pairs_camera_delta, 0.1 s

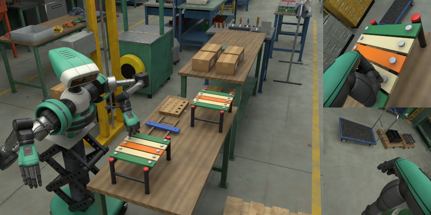R -519 284 1316, 2 87 49, 36 45 -82, 96, tips 15 -12 123, 21 106 124, 4 106 125, -13 107 122, -28 104 102. L -178 159 1787, 2 89 46, -52 -38 76, 0, tips 21 -44 80, 18 -44 123, 6 -43 75, -10 -40 66, -22 -39 60. Base. Camera 1179, -2 -88 -48

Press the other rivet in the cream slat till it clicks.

R: position x=+1 y=+0 z=-1 | L: position x=-9 y=-1 z=-14 rotation rx=+1.1 ry=+0.8 rz=+1.0 thumb thumb_x=+1 thumb_y=+0 thumb_z=+0 index index_x=-1 index_y=-5 index_z=+2 middle middle_x=+0 middle_y=+0 middle_z=+1 ring ring_x=+0 ring_y=+0 ring_z=+0 little little_x=+0 little_y=+0 little_z=+0 | base forward=+0 left=+0 turn_left=+0.0
